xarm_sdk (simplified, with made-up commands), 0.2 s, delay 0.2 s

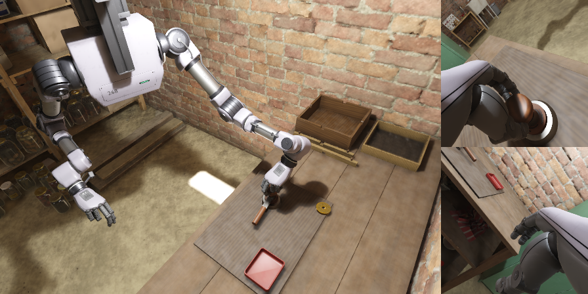R 292 -278 141, 35 -6 -93, 82 51 28, 68, tips 15 5 125, 24 89 126, 5 88 125, -11 40 66, -27 37 60. L 505 360 99, 0 1 -100, -2 100 1, 43, tips 14 -19 124, 23 -77 125, 5 -77 125, -11 -40 64, -27 -38 58. Base. Camera 1040 -136 982, -67 34 -66, 51 86 -8
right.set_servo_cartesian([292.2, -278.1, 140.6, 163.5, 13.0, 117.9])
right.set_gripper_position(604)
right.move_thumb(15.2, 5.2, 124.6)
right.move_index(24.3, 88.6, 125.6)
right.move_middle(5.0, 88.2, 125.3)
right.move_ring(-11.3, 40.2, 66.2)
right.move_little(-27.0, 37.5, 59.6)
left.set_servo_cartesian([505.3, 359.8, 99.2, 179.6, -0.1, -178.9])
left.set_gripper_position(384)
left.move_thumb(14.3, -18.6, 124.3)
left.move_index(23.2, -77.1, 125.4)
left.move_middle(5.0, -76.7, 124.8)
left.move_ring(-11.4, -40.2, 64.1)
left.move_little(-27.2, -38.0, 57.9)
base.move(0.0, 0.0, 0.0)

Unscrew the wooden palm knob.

right.set_servo_cartesian([291.9, -278.1, 140.6, 163.5, 13.1, 117.9])
right.set_gripper_position(601)
right.move_thumb(15.4, 5.3, 124.5)
right.move_index(24.4, 88.7, 125.5)
right.move_middle(5.0, 87.7, 125.3)
right.move_ring(-11.3, 40.2, 65.5)
right.move_little(-27.0, 37.5, 60.4)
left.set_servo_cartesian([504.3, 358.4, 98.1, 179.8, -0.1, -127.3])
left.set_gripper_position(245)
left.move_thumb(18.0, -49.0, 115.2)
left.move_index(22.2, -58.8, 121.2)
left.move_middle(5.0, -59.5, 119.7)
left.move_ring(-11.4, -40.2, 60.2)
left.move_little(-27.2, -38.0, 54.5)
base.move(0.1, -0.1, 0.0)
